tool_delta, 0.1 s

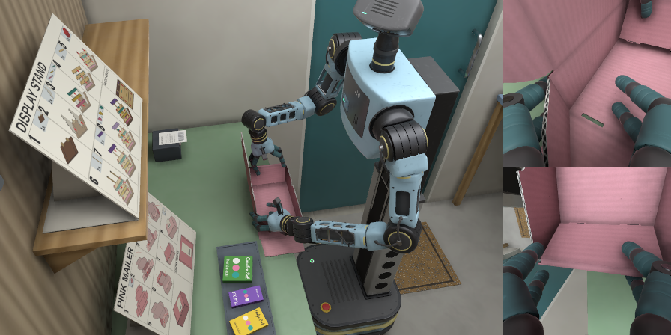R 37 1173 1192, 24 97 -4, -96 23 -15, 86, tips 18 -55 132, 19 47 133, -19 56 131, -19 -56 131. L 9 1214 986, -58 46 67, 78 8 62, 60, tips 18 39 131, 19 -38 131, -19 -39 132, -19 39 131. Base. Camera 2068, -2 70 71, 100 2 0

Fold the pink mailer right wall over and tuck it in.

R497514518483495501506t500499499i500506499m500500500r500500500 L490504505501498505501t500499500i500500500m500500500r500516500
